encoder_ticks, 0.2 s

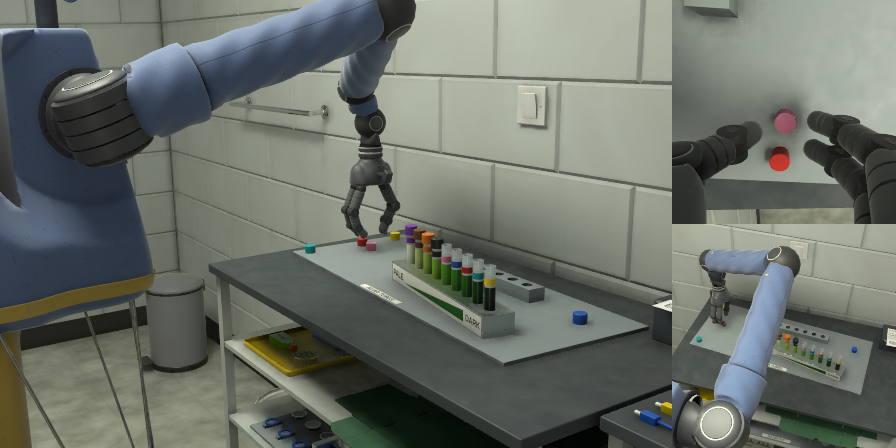R joints 110 6 -120 86 -64 21 -5, 815 84 67, 0 0 -100, -100 10 0, 41, tips 0 -33 176, 15 32 178, -15 31 178. Torso joints 629. Camera -297 -1522 523, 52 83 -22, 84 -54 -3
3297,2117,680,3026,1324,2290,1992,41,0,-33,176,15,32,178,-15,31,178,629

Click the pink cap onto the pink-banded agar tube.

3288,2116,677,3022,1328,2283,1991,34,0,-28,176,15,27,178,-15,27,178,629
